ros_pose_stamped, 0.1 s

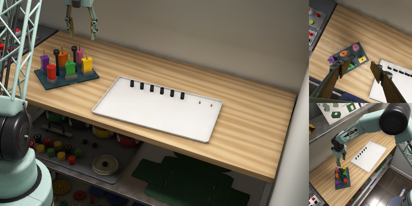R 853 237 1086, 15 4 -99, 29 -96 1, 85. Base. Camera -692 -732 1987, 76 29 -57, 40 -91 7
pose: {position: {x: 0.8530, y: 0.2368, z: 1.0862}, orientation: {x: -0.986, y: -0.145, z: -0.076, w: 0.009}}
gripper: {position: 0.0851}
base: {forward: 0.0000, left: 0.0000, turn_left: 0.000}

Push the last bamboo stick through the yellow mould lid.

pose: {position: {x: 0.8393, y: 0.2466, z: 1.1099}, orientation: {x: -0.987, y: -0.154, z: -0.054, w: 0.008}}
gripper: {position: 0.1178}
